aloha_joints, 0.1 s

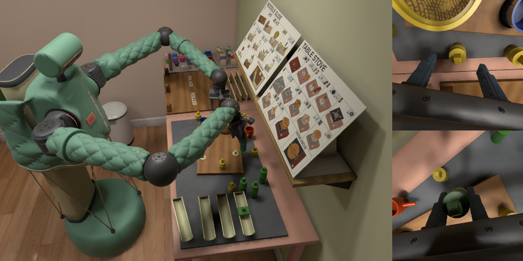R joints 97 27 -100 92 -106 79 -98, 901 -42 138, 36 -10 -93, -25 -97 0, 32. L joints 100 52 -106 104 -87 80 -45, 777 293 94, 0 0 -100, -99 10 0, 70. Torso joints 510. Camera 769 -1113 1155, -7 75 -66, 100 6 -4
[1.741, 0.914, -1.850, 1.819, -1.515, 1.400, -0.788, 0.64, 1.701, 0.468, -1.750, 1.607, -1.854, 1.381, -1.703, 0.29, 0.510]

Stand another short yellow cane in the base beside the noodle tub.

[1.741, 0.913, -1.850, 1.818, -1.515, 1.400, -0.788, 0.64, 1.692, 0.484, -1.746, 1.667, -1.857, 1.343, -1.785, 0.00, 0.510]
